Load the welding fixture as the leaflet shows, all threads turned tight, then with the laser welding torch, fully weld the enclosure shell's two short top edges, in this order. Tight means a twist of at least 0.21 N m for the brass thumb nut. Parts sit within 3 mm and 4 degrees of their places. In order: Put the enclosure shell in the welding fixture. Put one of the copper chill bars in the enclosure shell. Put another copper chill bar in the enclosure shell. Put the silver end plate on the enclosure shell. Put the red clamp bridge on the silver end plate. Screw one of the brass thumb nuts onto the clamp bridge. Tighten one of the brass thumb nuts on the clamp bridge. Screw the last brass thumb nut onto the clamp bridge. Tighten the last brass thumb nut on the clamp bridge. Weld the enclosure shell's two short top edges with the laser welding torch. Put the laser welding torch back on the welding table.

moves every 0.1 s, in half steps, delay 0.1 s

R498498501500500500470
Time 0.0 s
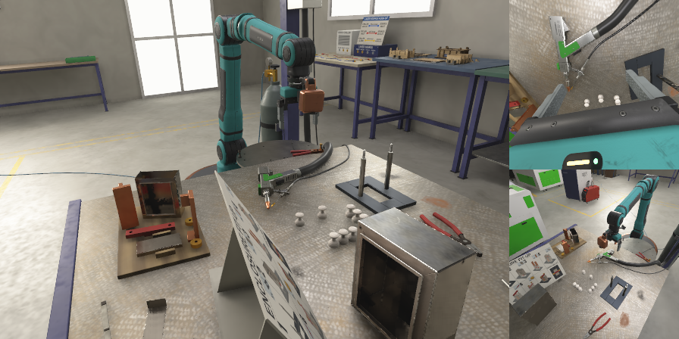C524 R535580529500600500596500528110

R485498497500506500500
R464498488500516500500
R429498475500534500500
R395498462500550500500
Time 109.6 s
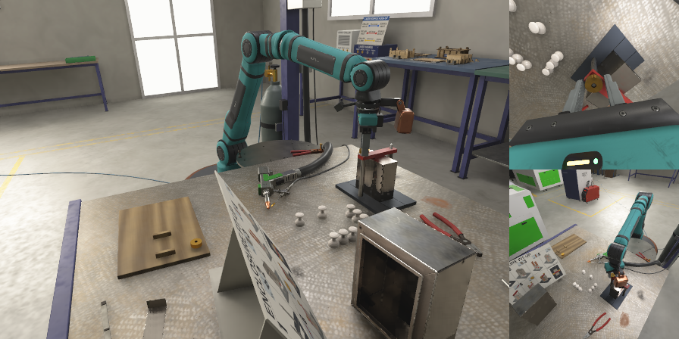C524 R583596501500600500511500599037

R498496501500344500500
R498496501500342500500
R498496501500342500500
R497496500500344500500
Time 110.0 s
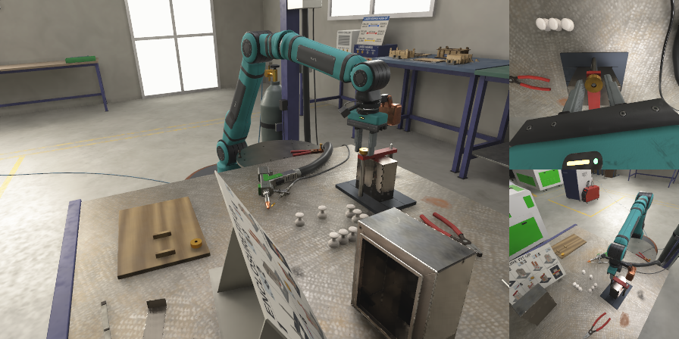C524 R583596501500600500434500575037

R497498500500344500500
R497498500500344500500
R498498501500352500500
R498496501500390500500
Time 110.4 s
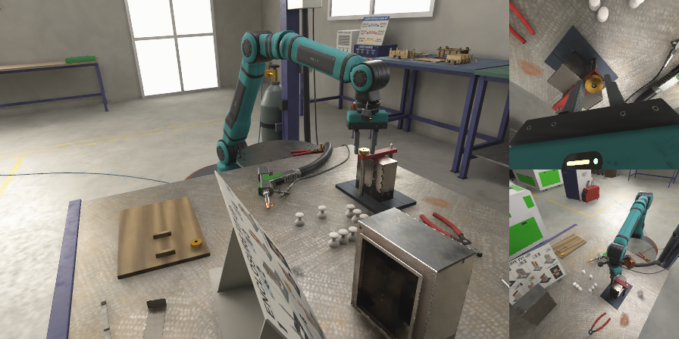C524 R583597500501600500400501502037

R498496501500442500463
R497496503500520500500
R497498503500584500500
R497498503500628500500
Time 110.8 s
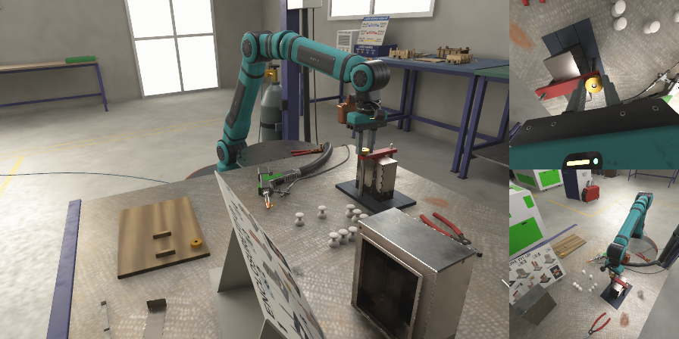C524 R583596500501600500403501474030

R497498503500648500500
R497498503500656500500
R498498501500658500500
R498498501500658500500
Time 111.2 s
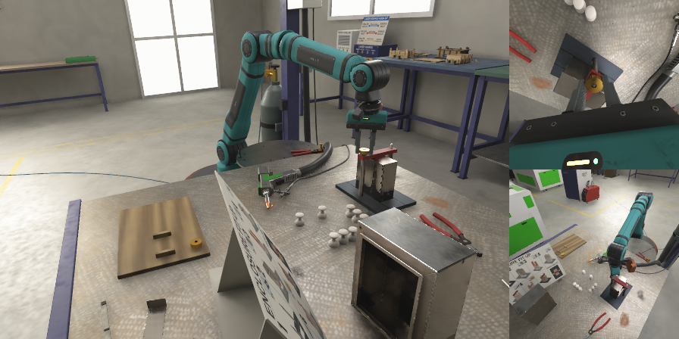C524 R583596500501600500412501547029

R498498501502658499500
R498498501502656499500
R498498501502656499500
R498498501502656499500
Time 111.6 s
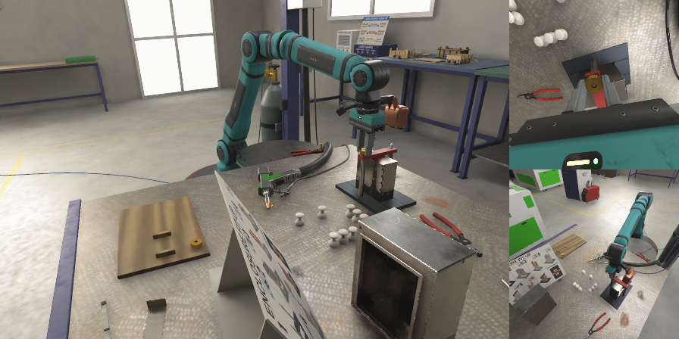C524 R583597500500600500486501599029

R498498501502656499500
R498498501502656499500
R498498501502656499500
R498498501502658499500
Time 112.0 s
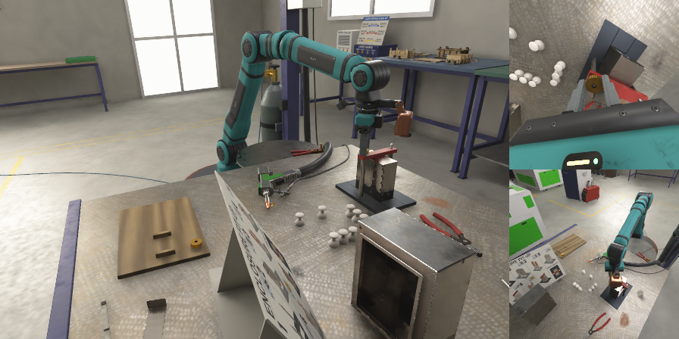C524 R583597501500600500556500583029

R498498501502658499500
R498498501502656499500
R498498501502656499500
R498498501502656499500
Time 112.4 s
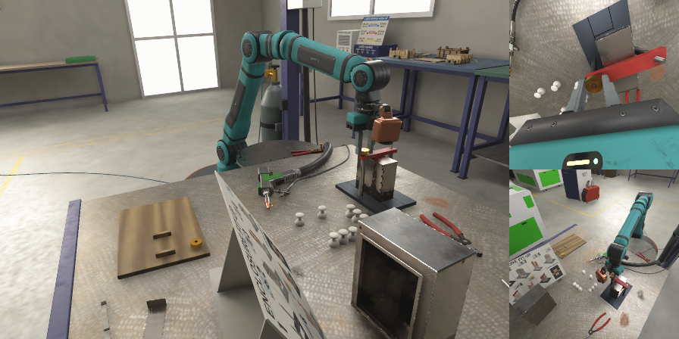C524 R583597501500600500599500514029

R498498501500656500500
R498498501500656500500
R498498501500656500500
R498498501500656500500
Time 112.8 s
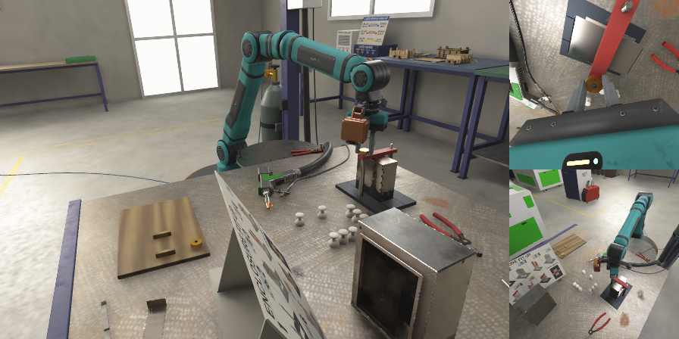C524 R583597501500600500570500429029

R498498501500656500500
R498498501502656499500
R498498501502656499500
R497498503502658499500
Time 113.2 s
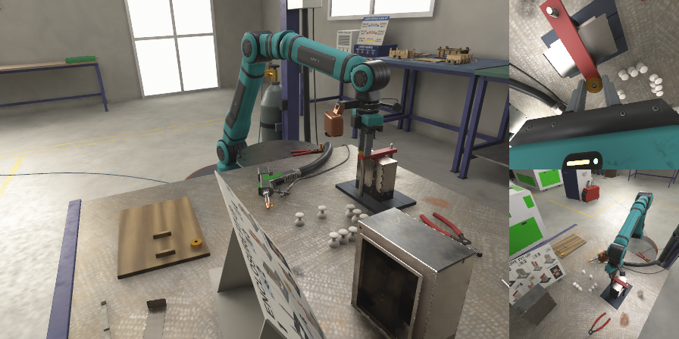C524 R583597501500600500505500400029

R497498503502650499500
R497498503502610499500
R497498503502564499500
hold
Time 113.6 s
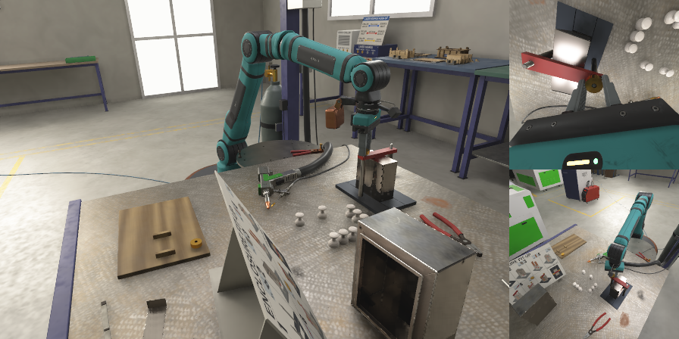C524 R583597500500600500437500422029

hold
hold
hold
R497496503502456499510
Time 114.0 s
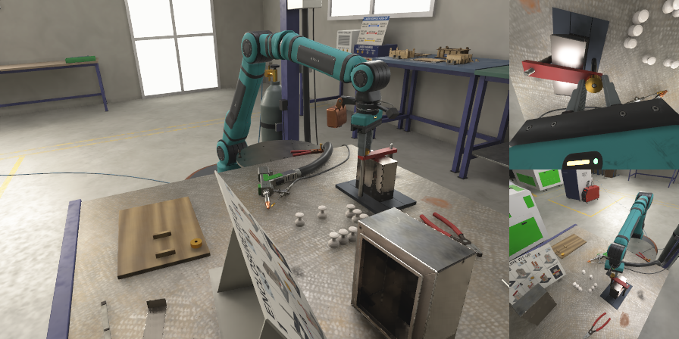C524 R583597500500600500432500427029

R497496503500410500508
R498496501500370500500
R498496501500352500500
R498498501500348500500
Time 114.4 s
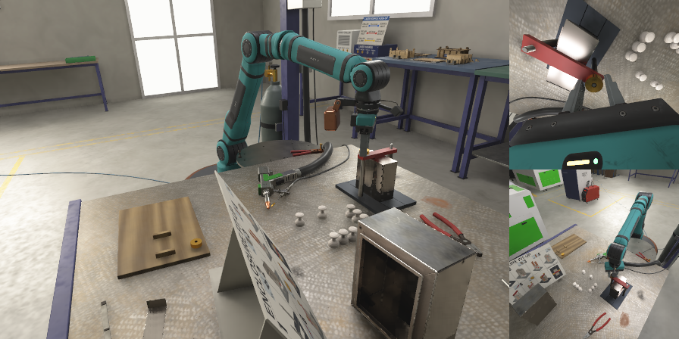C524 R583597501500600500469500405037

R498498501499348498500
R498496501499348498500
R498496501499348498500
R498496501497346500500
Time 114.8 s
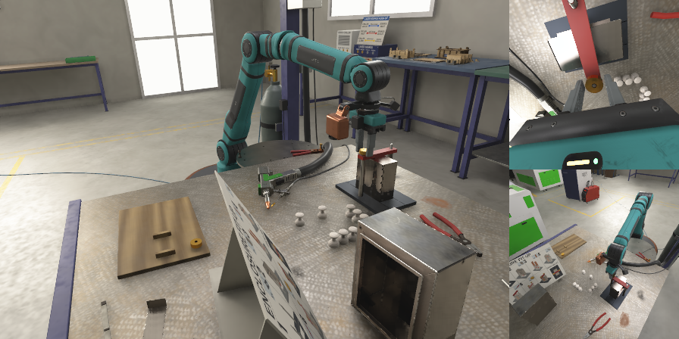C524 R583597501501600500548500412037

R498496501497346500500
R497496503497346500500
R497496503500348500500
R497498503500348500500
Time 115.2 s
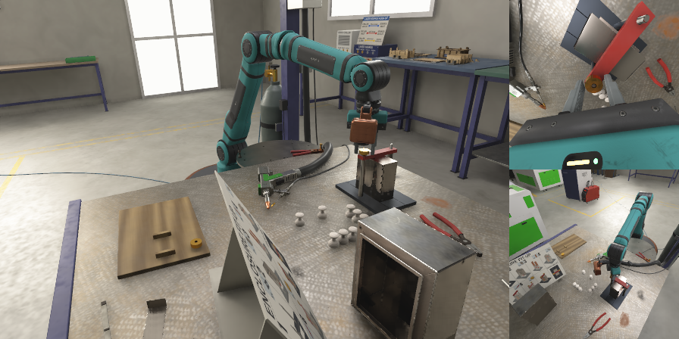C524 R583597501500600500599500485037

R498498501500348500500
R498498501499348498500
R497496500499348498500
R497496500499348498500
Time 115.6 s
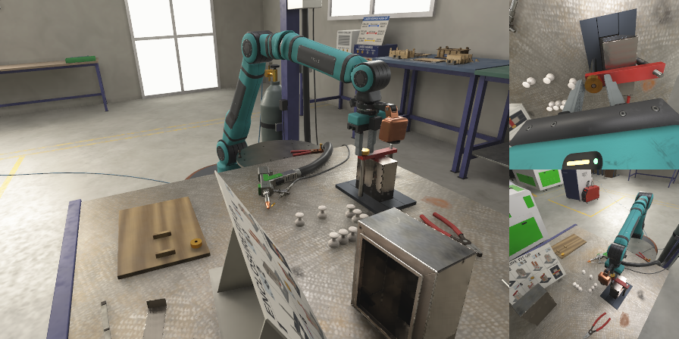C524 R583597501500600500585500553037

R497496500499348498500
R498496501500346500500
R498496501500354500500
R498498501500392500500
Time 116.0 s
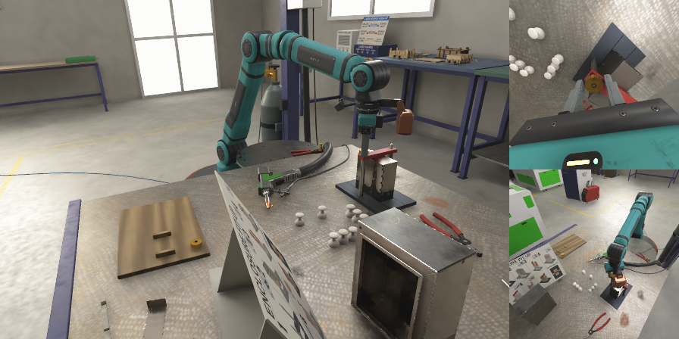C524 R583597501500600500510500600037

R498498501500444500463
R497498503500516500500
R497496503500576500500
R497496503502616499500
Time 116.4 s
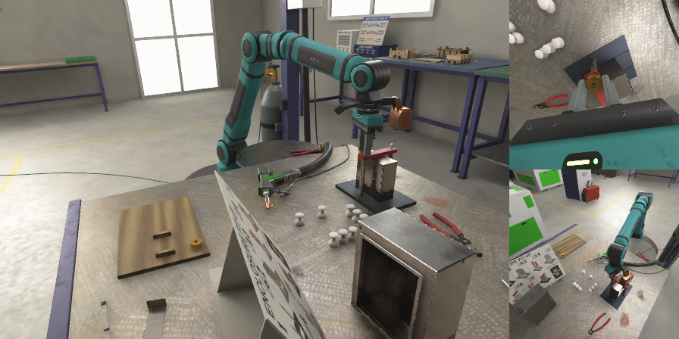C524 R583597501500600500491500600029

R497498503502634499500
R497498503502642499500
R497498503502644499500
R497498503502644499500
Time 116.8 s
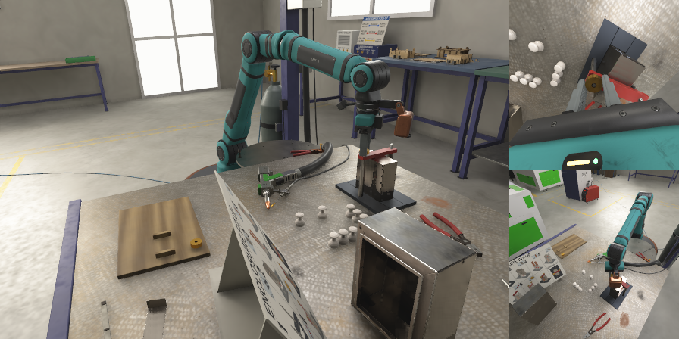C524 R583597500500600500556500583029

R497498503502644499500
R497498503502644499500
R497498503502644499500
R497498503502644499500
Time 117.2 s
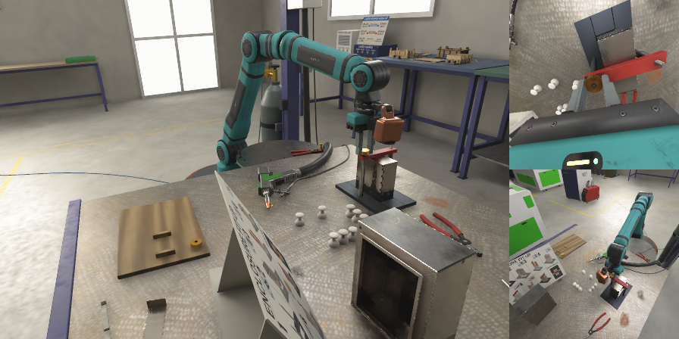C524 R583597500500600500598500521029

R498498504502642499500
R498498504502642499500
R498498504502644499500
R500498503502644499500
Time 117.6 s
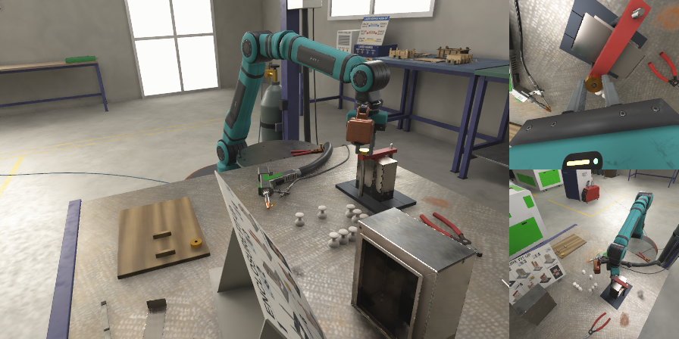C524 R583597500500600500586500449029

R498498501502640499500
R497498500501604502500
R496498501501562502500
hold
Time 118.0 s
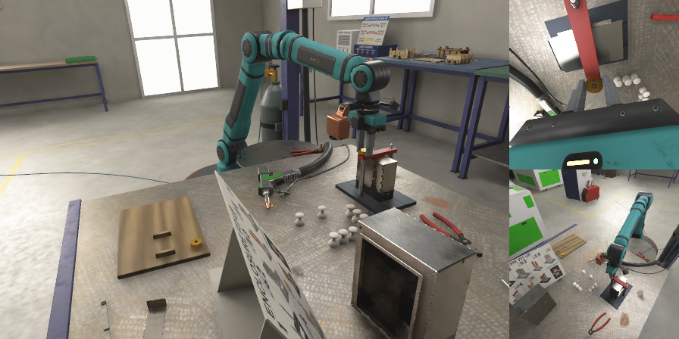C524 R583597501500600500536500407030

hold
hold
hold
R498496501500534500500
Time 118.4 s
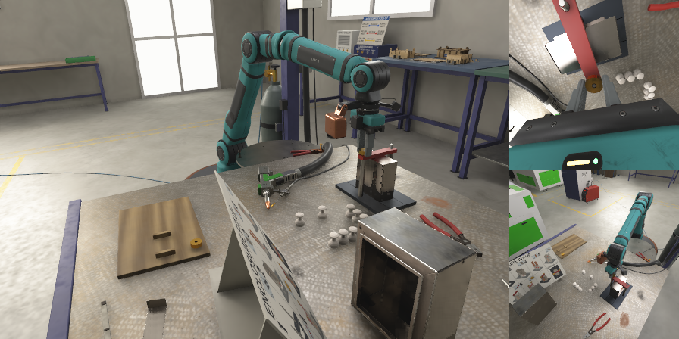C524 R583597501500600500530500405029

R498496501500562500500
R498496501500564500500
R498496501500544500500
hold
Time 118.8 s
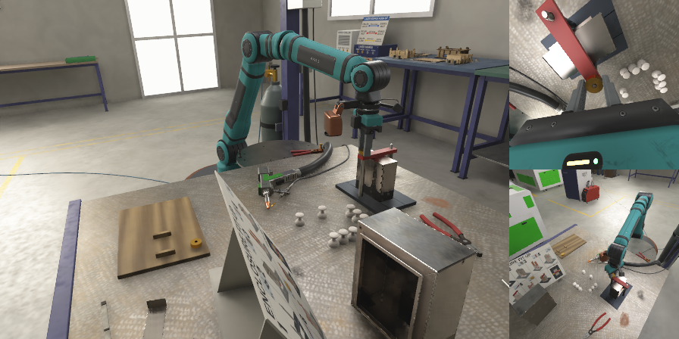C524 R583597501500600500506500400030

hold
hold
hold
R497496503499502498511
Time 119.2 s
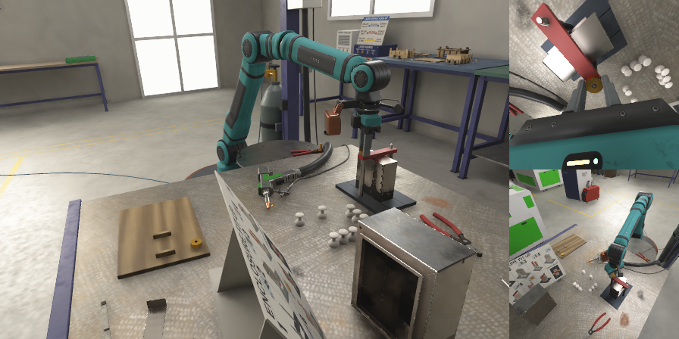C524 R583597501500600500501500400029

hold
hold
hold
R497496503500502500500
